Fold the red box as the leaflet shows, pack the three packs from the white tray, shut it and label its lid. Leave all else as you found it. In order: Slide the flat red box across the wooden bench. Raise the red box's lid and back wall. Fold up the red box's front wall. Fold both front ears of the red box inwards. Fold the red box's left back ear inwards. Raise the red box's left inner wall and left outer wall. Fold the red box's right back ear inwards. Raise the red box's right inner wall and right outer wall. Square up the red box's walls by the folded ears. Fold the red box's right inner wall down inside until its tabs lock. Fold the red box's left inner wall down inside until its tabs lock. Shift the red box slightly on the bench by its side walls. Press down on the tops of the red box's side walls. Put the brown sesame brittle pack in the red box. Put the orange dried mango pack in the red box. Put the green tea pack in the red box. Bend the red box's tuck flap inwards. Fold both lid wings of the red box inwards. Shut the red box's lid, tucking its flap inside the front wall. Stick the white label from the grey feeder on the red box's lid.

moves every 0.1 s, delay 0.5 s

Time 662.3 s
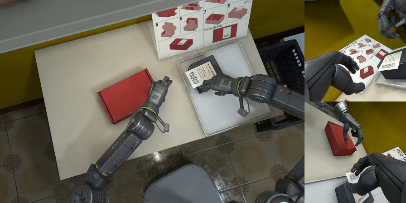C577 R563725308494600503411493546026t513520604i520559605m505559605r492534556l482533550e654692261 L518730316533578553471562427030t513482604i520439605m505439606r492466556l482468550e450719218

L519518510513515507500
L518520509512514506500
L517519507510513506500
R500499498 L513514504507510504500
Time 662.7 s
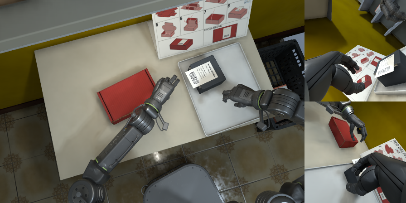C577 R577723298499600501415499553026t513520604i520559605m505559605r492534556l482533550e661691248 L524730319537573558454568443030t513482604i520439605m505439606r492466556l482468550e452712222

hold
L503502500502502501500
hold
hold
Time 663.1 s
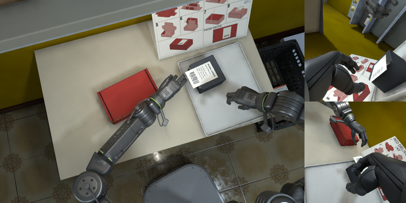C577 R578723298500600500415500553026t513520604i520559605m505559605r492534556l482533550e661691248 L531736323541567561441571462030t513482604i520439605m505439606r492466556l482468550e458705229

hold
L506507501
L513513504
L519518507
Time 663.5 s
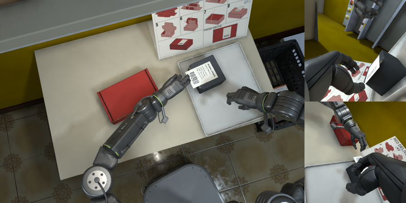C577 R578723298500600500415500553026t513520604i520559605m505559605r492534556l482533550e661691248 L533739324543566562436571470030t513482604i520439605m505439606r492466556l482468550e461704231

L522517509
L521513509
L518508507
L512504504
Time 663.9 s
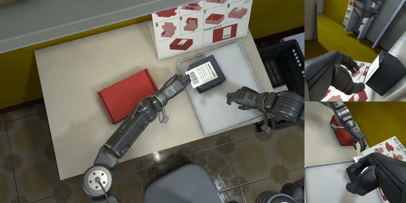C577 R578723297500600500415500553026t513520604i520559605m505559605r492534556l482533550e661691248 L535741324543566562436571470030t513482604i520439605m505439606r492466556l482468550e463706232

hold
hold
hold
hold
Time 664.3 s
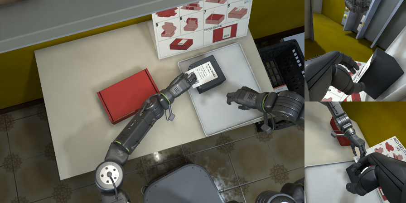C577 R578723298500600500415500553026t513520604i520559605m505559605r492534556l482533550e661691248 L542746328543566562436571470030t513482604i520439605m505439606r492466556l482468550e471709235

Lt500495500i500505500m500506500
hold
Lt500495500i500505500m500506500
Lt500496500i500505500m500506500
Lt500496500i500505500m500506500
Lt500496500i500505500m500506499
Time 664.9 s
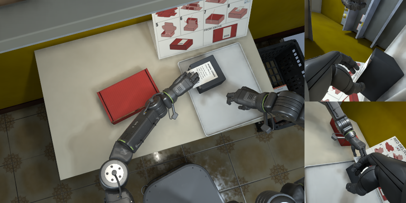C577 R578723298500600500415500553026t513520604i520559605m505559605r492534556l482533550e661691248 L543746328543566562436571470030t513482604i520439605m505440606r492466556l482468550e473710235

Lt500496500i500505500m500506499
Lt500496500i500505500m500506500
Lt500496500i500506500
Lt500495500i500501500m500501500
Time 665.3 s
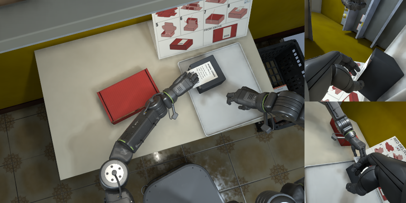C577 R578723298500600500415500553026t513520604i520559605m505559605r492534556l482533550e661691248 L543746328543566562436571470019t513477604i520445605m505446606r492466556l482468550e473710235

Lt500495499i499504499m500503499
Lt501491497i499506497m500505497r500500498l500499499
L501497499l500500498
L502493499i499505498r500500497
